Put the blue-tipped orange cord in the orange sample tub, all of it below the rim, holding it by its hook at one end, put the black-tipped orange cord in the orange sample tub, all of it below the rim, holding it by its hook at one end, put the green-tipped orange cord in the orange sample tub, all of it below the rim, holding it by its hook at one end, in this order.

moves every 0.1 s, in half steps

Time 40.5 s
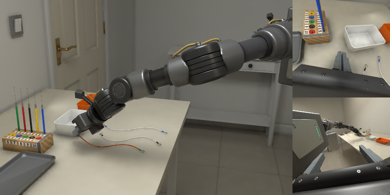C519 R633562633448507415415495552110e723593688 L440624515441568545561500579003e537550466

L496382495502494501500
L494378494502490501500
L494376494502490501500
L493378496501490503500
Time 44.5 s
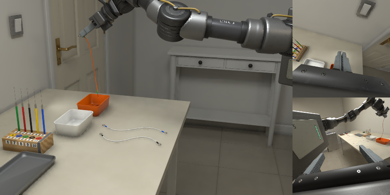C519 R633562633448507415415495552110e723593689 L436552587423561516520500598003e521531527

hold
hold
hold
hold
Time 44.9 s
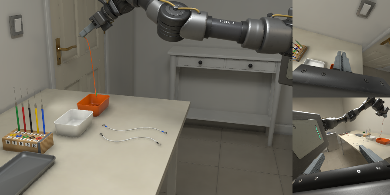C519 R633562633448507415415495552110e723593689 L436552587423561516520500598003e521531527

hold
hold
hold
hold
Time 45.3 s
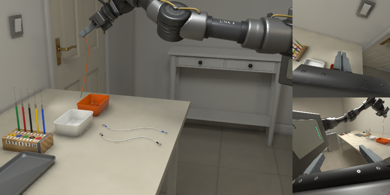C519 R633562633448507415415495552110e723593689 L436552587423561516520500598003e521531527

hold
hold
hold
hold
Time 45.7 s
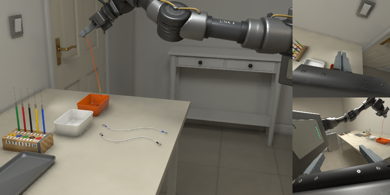C519 R633562633448507415415495552110e723593689 L436552587423561516520500598003e521531527

hold
hold
hold
hold
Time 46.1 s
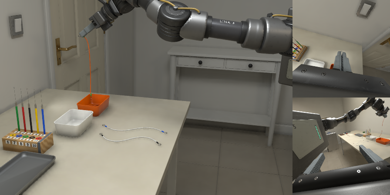C519 R633562633448507415415495552110e723593689 L436552587423561516520500598003e521531527

hold
hold
hold
hold
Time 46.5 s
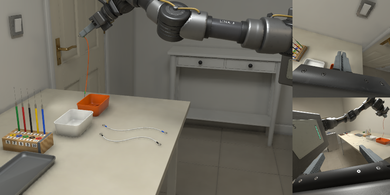C519 R633562633448507415415495552110e723593689 L436552587423561516520500598003e521531527

hold
hold
hold
hold
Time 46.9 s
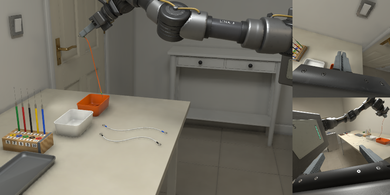C519 R633562633448507415415495552110e723593689 L436552587423561516520500598003e521531527

hold
hold
hold
hold
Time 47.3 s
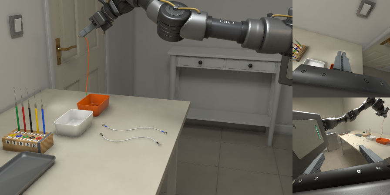C519 R633562633448507415415495552110e723593689 L436552587423561516520500598003e521531527

hold
hold
hold
hold
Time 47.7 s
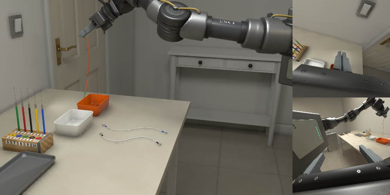C519 R633562633448507415415495552110e723593689 L436552587423561516520500598003e521531527

hold
hold
hold
hold
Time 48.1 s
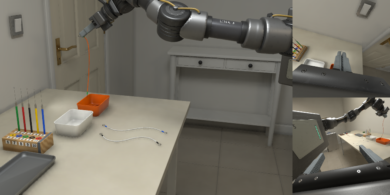C519 R633562633448507415415495552110e723593689 L436552587423561516520500598003e521531527

hold
hold
hold
hold
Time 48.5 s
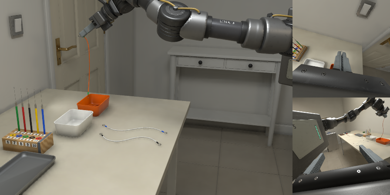C519 R633562633448507415415495552110e723593689 L436552587423561516520500598003e521531527

hold
hold
hold
hold
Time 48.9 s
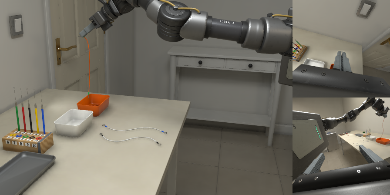C519 R633562633448507415415495552110e723593689 L436552587423561516520500598003e521531527

hold
hold
hold
L501514498
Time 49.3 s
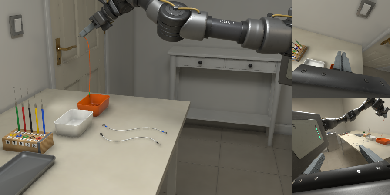C519 R633562633448507415415495552110e723593689 L436552587423561516520500598003e521531527

L503532499499500497500
L501558498
L498576499499500497500
L492596498498500495500
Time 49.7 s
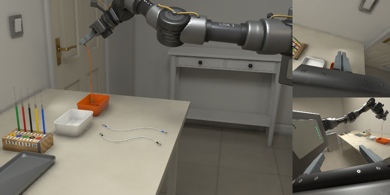C519 R633562633448507415415495552110e723593689 L436562587424563516520500598003e520537525

L488604498498500495500
L481610496498500495500
L479610497498500495500
L483610497499500493500
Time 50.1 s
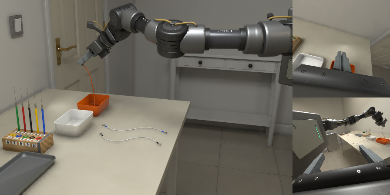C519 R633562633448507415415495552110e723593689 L433582586426566515520500598003e520546525

L492612498
L507612499498500495500
L519610499498500495500
L526606499499500493500
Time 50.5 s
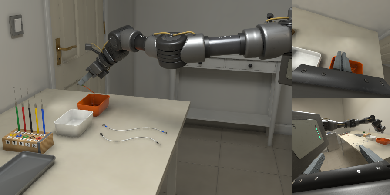C519 R633562633448507415415495552110e723593689 L433604586429569514520500598003e521555526

L526604499
L520594497500502496500
L513584498
L505562498499500497500
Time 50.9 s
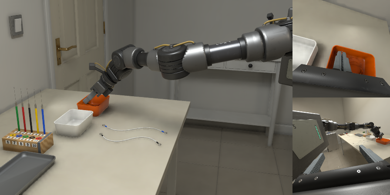C519 R633562633448507415415495552110e723593689 L437621586431571514520500598003e523564525

L503544499
L502522501
hold
hold
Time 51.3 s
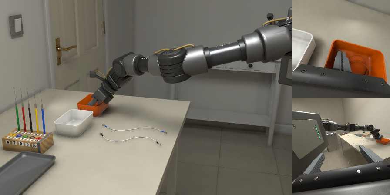C519 R633562633448507415415495552110e723593689 L438629586432572514520500598003e524567526

hold
L500498500500500500513
hold
hold
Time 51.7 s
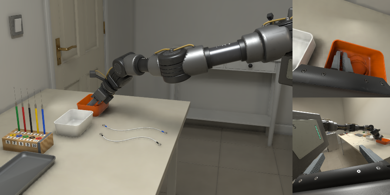C519 R633562633448507415415495552110e723593689 L438629586432572514520500598016e524567526

hold
L500490500
L500474500
L500446500
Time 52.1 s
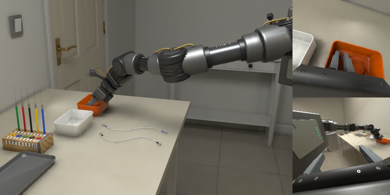C519 R633562633448507415415495552110e723593689 L438628586432572514520500598016e523566526

L503418499
L515398497500500500519
L534394492e489448466
L555400487500500500540
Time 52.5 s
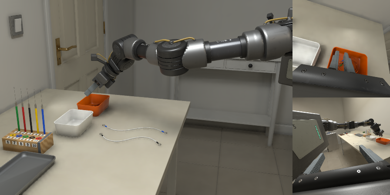C519 R633562633448507415415495552110e723593689 L441609585431571514520500598021e522558521

L571416485500500500539
L568436485500500500535
L552456488
L532478493
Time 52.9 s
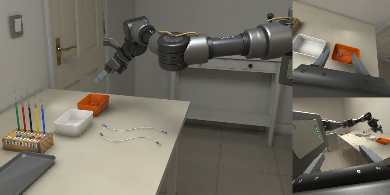C519 R633562633448507415415495552110e723593689 L452596583431571515520500598070e521553514

L514492496
hold
L500500500500500500500
hold
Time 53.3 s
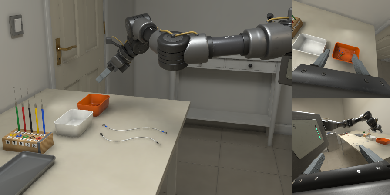C519 R633562633448507415415495552110e723593689 L455595582431571514520500598070e521552514

hold
hold
hold
hold
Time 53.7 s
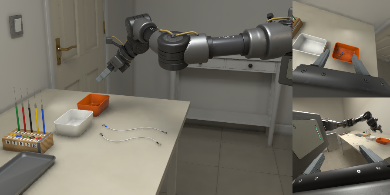C519 R633562633448507415415495552110e723593689 L455595582431571514520500598070e521552514

hold
hold
hold
hold
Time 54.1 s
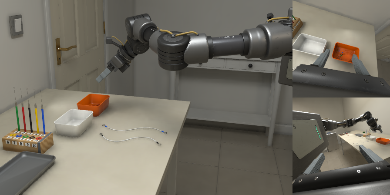C519 R633562633448507415415495552110e723593689 L455595582431571514520500598070e521552514

done
